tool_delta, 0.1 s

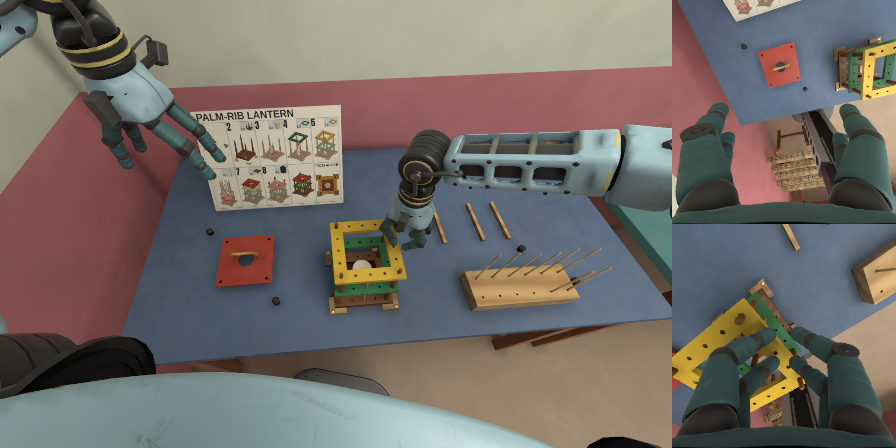R 148 509 299, 5 100 -3, 86 -6 -50, 15, tips 19 -16 131, 19 15 132, -19 13 131, -19 -13 132. L -248 286 306, 0 100 0, 98 0 -17, 112, tips 19 66 131, 19 -66 131, -19 -66 131, -19 66 131. Base. Camera 719, 0 84 55, 100 0 0

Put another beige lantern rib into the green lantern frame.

R519561499501499500498t500501500i500499500m500500500r500499500 L500501500500500500500 B500500500
